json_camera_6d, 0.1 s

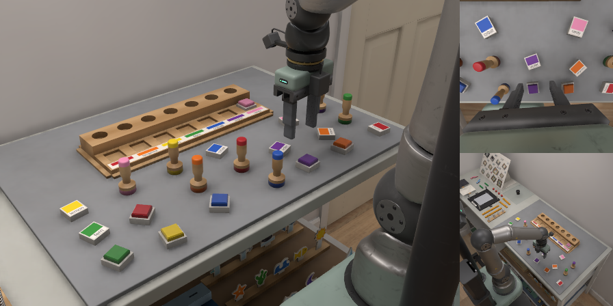R 133 -51 924, 1 86 51, 72 -37 59, 54. Camera 1371, -1 -86 -51
{"arm": {"position": [0.133, -0.051, 0.924], "rotation": [-0.697, -0.362, 0.618, 0.717, -0.365, 0.594], "gripper": 0.054}}

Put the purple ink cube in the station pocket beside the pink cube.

{"arm": {"position": [0.145, -0.026, 0.905], "rotation": [-0.710, -0.356, 0.608, 0.704, -0.371, 0.605], "gripper": 0.054}}
